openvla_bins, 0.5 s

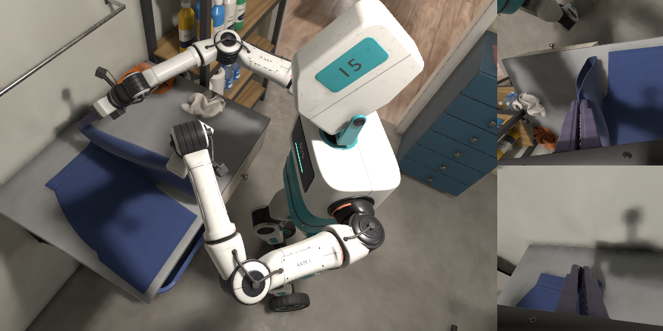R -534 -135 1085, -81 37 44, 23 -49 84, 8. L -156 -15 904, -16 15 97, -50 84 -21, 3. Base. Camera 1201, 12 -54 -83

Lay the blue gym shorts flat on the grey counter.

137 117 136 127 130 131 14 134 122 133 128 130 132 0 134 128 135
